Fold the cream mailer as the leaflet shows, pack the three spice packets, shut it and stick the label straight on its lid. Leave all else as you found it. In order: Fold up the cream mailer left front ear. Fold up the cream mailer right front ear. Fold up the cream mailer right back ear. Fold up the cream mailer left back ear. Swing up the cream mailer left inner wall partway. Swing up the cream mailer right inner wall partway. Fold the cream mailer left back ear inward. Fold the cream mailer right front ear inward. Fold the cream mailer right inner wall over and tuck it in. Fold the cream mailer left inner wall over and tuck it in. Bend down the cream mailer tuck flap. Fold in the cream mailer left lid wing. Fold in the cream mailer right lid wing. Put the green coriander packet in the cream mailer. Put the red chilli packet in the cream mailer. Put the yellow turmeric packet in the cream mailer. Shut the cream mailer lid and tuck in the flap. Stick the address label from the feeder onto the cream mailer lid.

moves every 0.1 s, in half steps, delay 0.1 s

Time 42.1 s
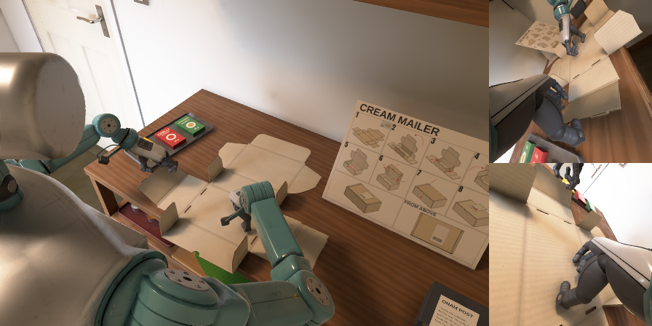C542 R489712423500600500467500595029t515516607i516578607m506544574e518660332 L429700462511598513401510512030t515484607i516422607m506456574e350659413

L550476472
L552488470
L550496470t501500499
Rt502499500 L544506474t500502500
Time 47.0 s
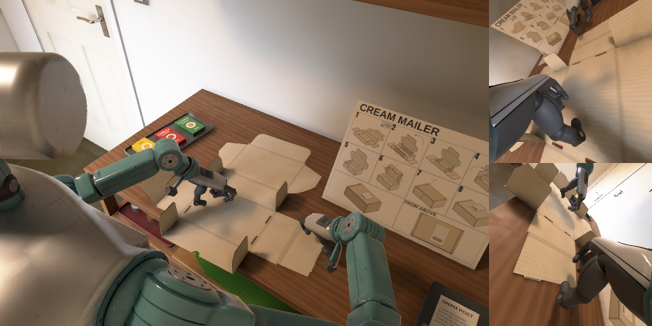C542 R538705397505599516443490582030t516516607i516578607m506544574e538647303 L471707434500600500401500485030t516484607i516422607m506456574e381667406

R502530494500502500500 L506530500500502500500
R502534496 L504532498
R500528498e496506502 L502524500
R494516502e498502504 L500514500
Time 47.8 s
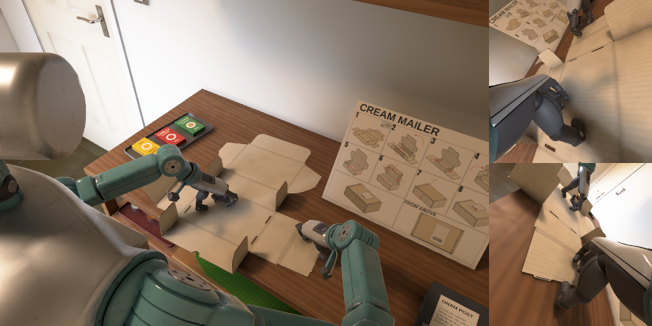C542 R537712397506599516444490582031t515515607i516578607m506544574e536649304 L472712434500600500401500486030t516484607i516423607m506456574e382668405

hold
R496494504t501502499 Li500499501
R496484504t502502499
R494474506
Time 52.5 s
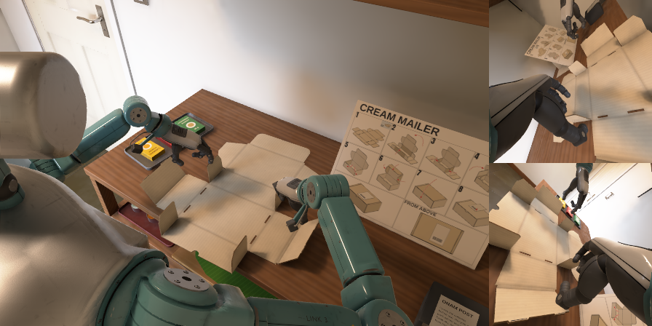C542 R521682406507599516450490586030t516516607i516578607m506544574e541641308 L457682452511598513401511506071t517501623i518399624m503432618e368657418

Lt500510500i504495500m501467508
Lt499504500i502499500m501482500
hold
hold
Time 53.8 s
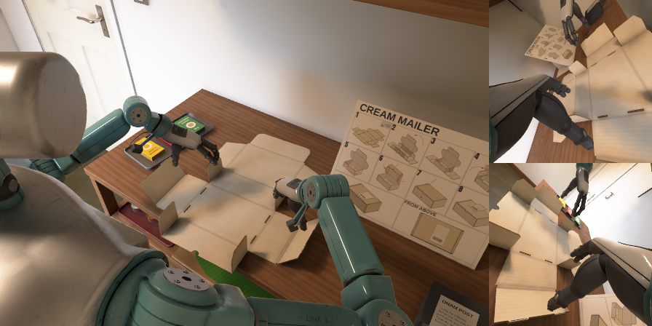C542 R521682406507599516450490586096t516489623i521604625m504600626e541641308 L457682452511598513401511506096t515512623i521394624m504394625e368657418

hold
hold
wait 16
R498500498 L498500498
R496500496 L496500496 B503500500
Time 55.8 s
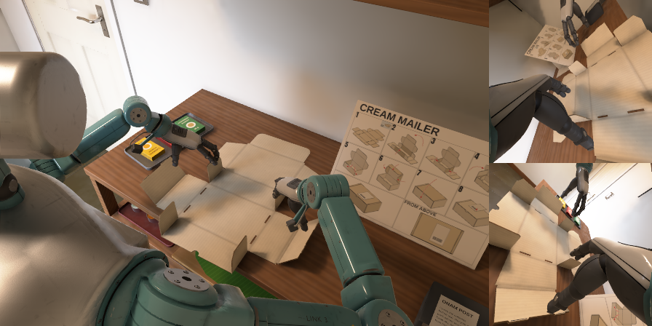C542 R521682406507599516450490586096t515488623i522604625m504606625e541641308 L457682452511598513401511506096t515512623i521394624m504394625e368657418

R494500490 L492500490 B506499500
R490500488 L490502488 B509499500
R488500484 L488502482 B511499500
R484500480 L486500480 B512499500
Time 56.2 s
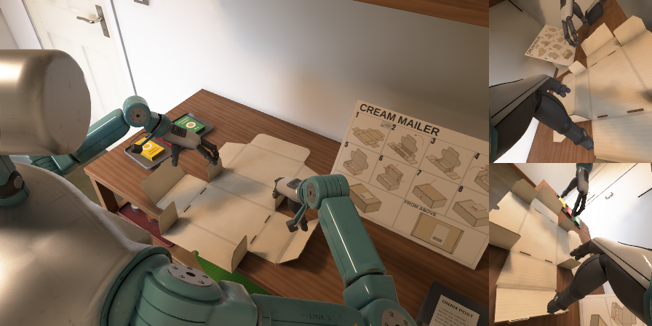C542 R521682406507599516450490586096t515488623i522604625m504606625e542641308 L457682452511598513401511506096t515512623i521394624m504394625e368658419

R484502478 L484500478 B513498500
R484500476 L482500478 B514498500
R484500478 L484500478 B514498500
R486500482 L486502480 B512499500
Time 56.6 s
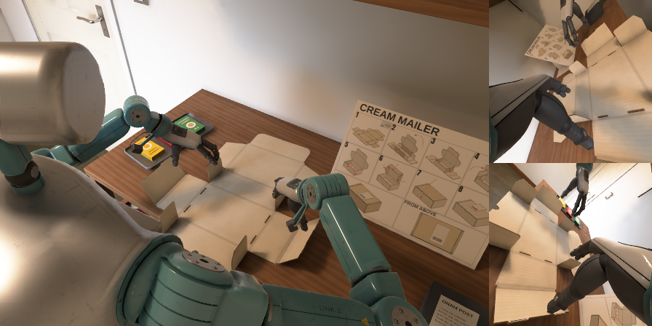C542 R522682406507599516450490586096t515488623i522604625m504606625e547641309 L458682453511598513401511506096t515512623i521394624m504394625e367660423

R486500484 L488500484 B510499500
R490500486 L490500488 B507499500
R494500492 L494500492 B504500500
hold
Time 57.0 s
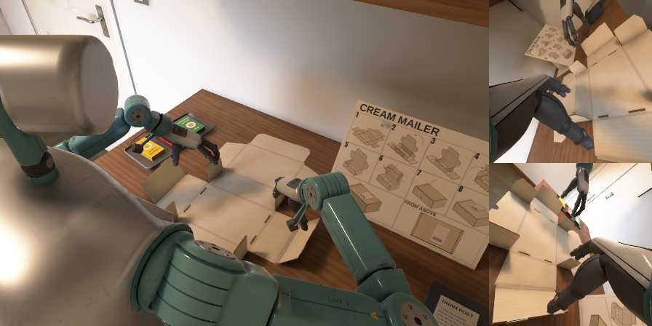C542 R522682406507599516450490586096t515488623i522604625m504606625e549640310 L458682453511598513401511506096t515512623i521394624m504394625e366660424

hold
hold
hold
L500500500
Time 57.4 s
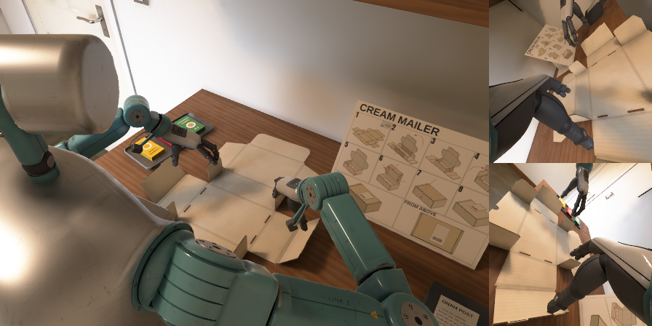C542 R521682406507599516450490586096t515488623i522604625m504606625e549640310 L457682452511598513401511506096t515512623i521394624m504394625e366660424

R500500500
hold
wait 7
R458502514492502500500t500510502i500495501m500494501 L508498510498512504500t500495501i500509501m500506500
R414506526484506500500t500516502i500489501m500489501 L516498518496524506500t500490501i500515501m500512500
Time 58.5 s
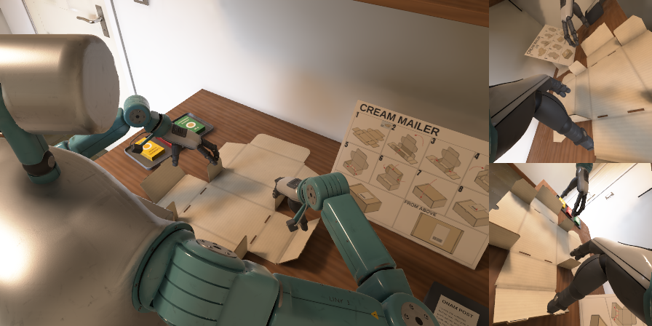C542 R521682406507599515450490586096t515488623i522604625m504606625e549642312 L457682453511599513401510507096t515512623i521395624m504394625e367659425

R394508534480508500500t500516501i500490500m500488500 L518496524496528508500t500489501i500514501m500513501
R396508534480508500500t500511500i500493499m500489500 L518498522496528508500t500487500i500512500m500513500
R396508530482506500500t500510500i500493499m500489500 L518496522496528508500t500488500i500512500m500512500
R396508530482506500500t500513500i500489500m500488500 L520500522496528508500t500488500i500511500m500512500
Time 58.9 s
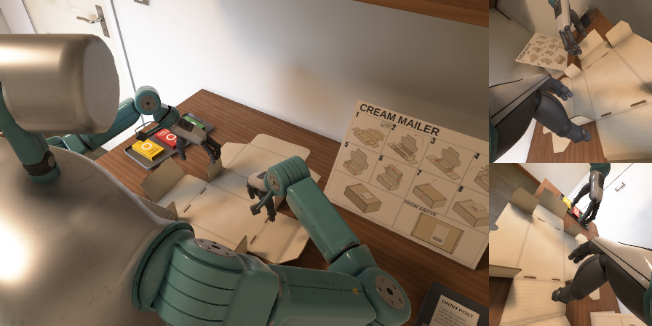C542 R499684412507600501454503589071t515506625i521591626m504592626e540649332 L461682457508599508404505527071t515497624i521413625m504410625e376654431

R396510532482506500500t500513500i500489500m500488500 L518500522496528506500t500488500i500512500m500512500
R400518532482506498500t500510500i500489500m500488500 L518504520496526506500t500489500i500505500m500512500
R410540528486506500500t500498500i500499500m500499500 L514520516498520506500t500490500i500505500m500505500
R424560526490504500500t501508499i500494499m500497499 L510538510500514504500t500497500i500504500m500505500
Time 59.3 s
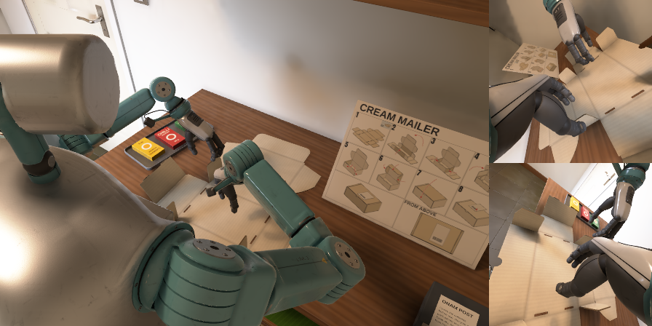C542 R478687419508599487458515590043t515519625i521578626m504577626e527654349 L465682461504600504411502545043t515483624i521425625m504425625e387648435

R440582522t500500499i500497500m500497500 L508548508500510502500t500497500
R452588518t500503500i500495500m500495500 L506548508500508502500m500502500
R474580508t500506499i500496499m500498499 L504544506t501485497i500509498m500505499
R492560502t501520496i499488498m500494498 L502536502t500496500i500505500m500505500
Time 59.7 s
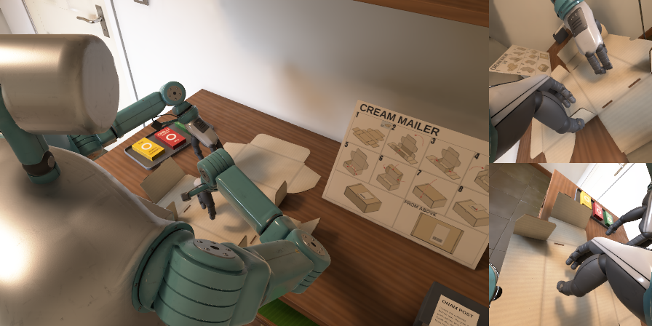C542 R466704423507598483460518590038t515521624i521574625m504574626e517660352 L466692463502600503414500551035t515479624i521429625m504428625e391649434

R500534500t500502500i500498500m500498500 L500522500500500500500t500494500i500504500m500510500
Rt500493502i500504502m500501502 Lt499500501i500502501m500504500
Rt499488502i501507502m500504502 Lt500497500i500504500m500505500
Ri501509503m500505503 Lt500497500i500505500m500505500
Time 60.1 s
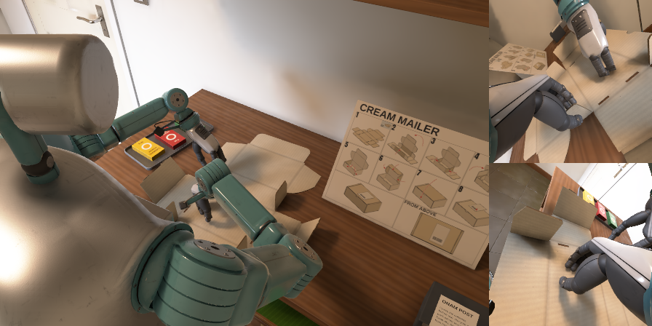C542 R465707424506599486459515590027t515525624i521566623m504569624e516660352 L466696463502600503414500551021t515472624i521435625m504436625e392649433

Rt500498500i501510503m500506503 Lt500496500i500505500
Ri501511503m499506503 Lt500496500i500505500m500505500
Ri501512503 Lt500496500i500505500m500505500
Ri501513503m499507503 Lt500496500i500505500m500505500
